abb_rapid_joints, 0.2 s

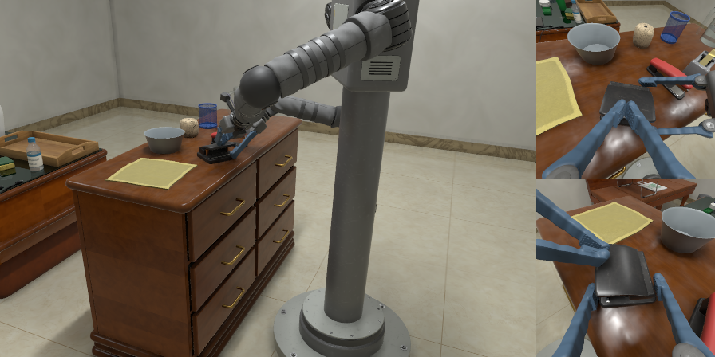R joints -21 -3 4 124 43 -66 152, 449 -173 423, 73 31 -60, 50 -85 17, 99. L joints 69 23 -110 108 26 -42 -105, 467 -116 466, 39 -66 -64, -86 -51 0, 0. Camera 426 1412 956, -8 -92 -38, -100 7 2
T_ROB_R: MoveAbsJ [-21.2,-3.2,3.8,124.0,43.2,-66.2,151.9], vmax, fine, tool0;
T_ROB_R: g_MoveTo 98.6;
T_ROB_L: MoveAbsJ [68.8,23.2,-109.6,108.2,25.6,-42.2,-104.9], vmax, fine, tool0;
T_ROB_L: g_MoveTo 0.0;

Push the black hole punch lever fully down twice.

T_ROB_R: MoveAbsJ [-21.3,-3.5,3.7,123.8,42.3,-65.5,151.5], vmax, fine, tool0;
T_ROB_R: g_MoveTo 89.0;
T_ROB_L: MoveAbsJ [66.7,22.6,-110.0,105.8,23.6,-40.8,-105.2], vmax, fine, tool0;
